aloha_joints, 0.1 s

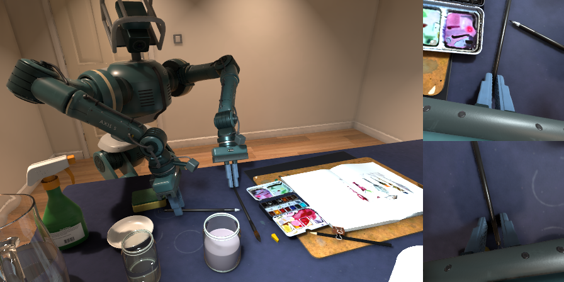R joints -55 129 31 103 107 -45 3, 482 -304 766, 18 13 -98, 53 -85 -2, 24. L joints 103 -4 -126 72 100 -34 32, 553 -120 766, 34 -36 -87, -71 -70 1, 7. Torso joints 249. Camera 884 -707 1207, -53 75 -40, 83 56 -4
[1.801, -0.077, -2.192, 1.254, 1.748, -0.593, 0.550, 0.06, -0.961, 2.247, 0.546, 1.794, 1.872, -0.783, 0.058, 0.22, 0.249]

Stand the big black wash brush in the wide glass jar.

[1.806, -0.074, -2.188, 1.257, 1.751, -0.598, 0.548, 0.00, -0.953, 2.243, 0.546, 1.799, 1.870, -0.783, 0.064, 0.22, 0.249]
